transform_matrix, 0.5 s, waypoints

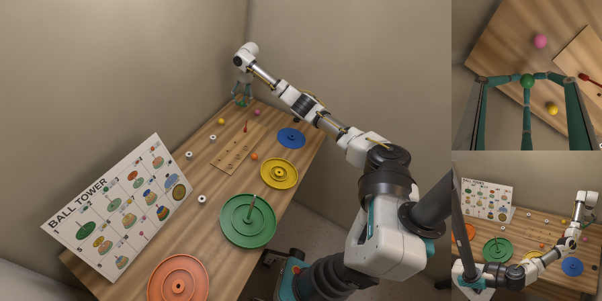R 670 -604 68, 0 0 -100, -4 100 0, 30, tips 0 -20 198, 20 12 199, -19 11 199. Base. Camera 357 387 862, 24 -60 -76, -91 -42 5
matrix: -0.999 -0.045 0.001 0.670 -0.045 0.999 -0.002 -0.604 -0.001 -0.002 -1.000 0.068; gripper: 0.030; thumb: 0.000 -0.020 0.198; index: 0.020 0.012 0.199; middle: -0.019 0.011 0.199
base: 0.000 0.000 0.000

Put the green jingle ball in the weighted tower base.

matrix: -0.978 -0.210 0.002 0.639 -0.210 0.978 0.000 -0.523 -0.002 -0.001 -1.000 0.145; gripper: 0.016; thumb: 0.000 -0.006 0.194; index: 0.000 0.000 0.192; middle: 0.001 -0.001 0.192
